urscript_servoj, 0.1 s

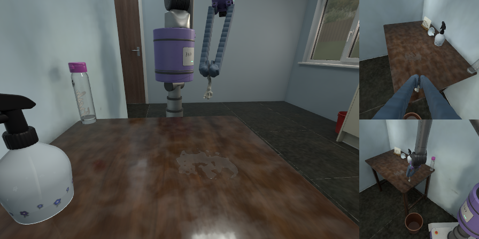R joints 26 43 131 53 -31 -8, 568 -446 932, 18 -54 -82, -95 -31 0, 2. Torso joints 292. Camera 880 -979 983, -60 71 -37, 76 65 0
servoj([0.4539, 0.7546, 2.2781, 0.9204, -0.5326, -0.1463])
rq_move(253)
set_torso([0.292])

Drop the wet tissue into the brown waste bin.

servoj([0.3905, 0.7353, 2.3510, 0.8922, -0.5420, -0.0787])
rq_move(248)
